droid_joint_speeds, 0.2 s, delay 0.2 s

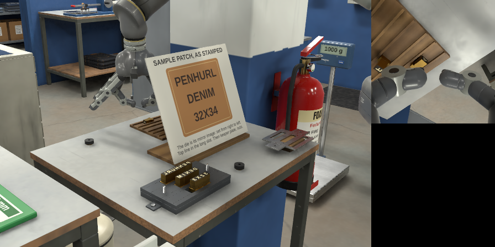R joints 28 57 3 66 -29 61 -42, 690 -346 74, 1 -15 -99, 99 13 -1, 14, tips 0 -20 158, 30 125 157, 0 18 160, -30 125 157. Torso joints 792. Base. Camera 418 760 446, 11 -93 -35, -99 -12 1

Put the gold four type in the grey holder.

[-0.14, 0.09, -0.23, -0.12, 0.04, 0.13, 0.59, 0.91, 0.000, 0.000, 0.000, 0.000, 0.000, 0.000, 0.000, 0.000, 0.000, 0.000, 0.000, 0.000, 0.000, 0.000, 0.000, 0.00]
